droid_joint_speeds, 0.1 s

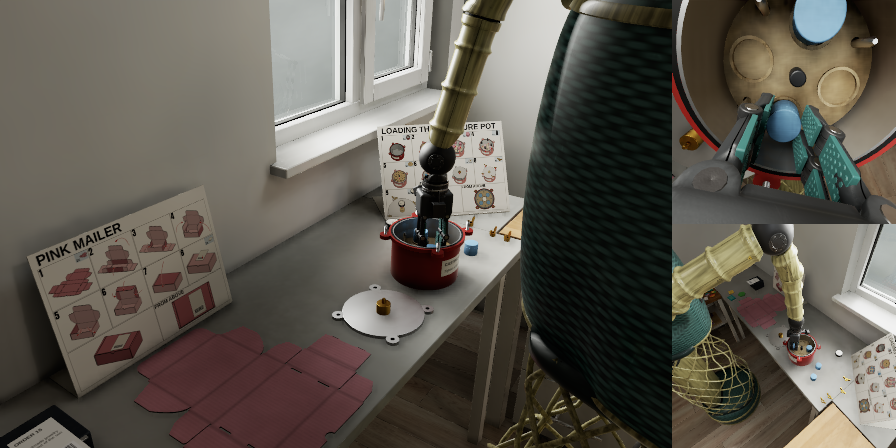R joints 116 5 10 110 -44 -13 71, 635 -160 109, -4 3 -100, -44 -90 -1, 33. Torso joints 837. Base. Camera -343 756 810, 76 -49 -44, -54 -84 0

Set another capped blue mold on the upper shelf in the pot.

[-0.01, -0.01, 0.01, -0.01, 0.01, 0.00, 0.00, 0.61, 0.000, 0.000, 0.000, 0.00]
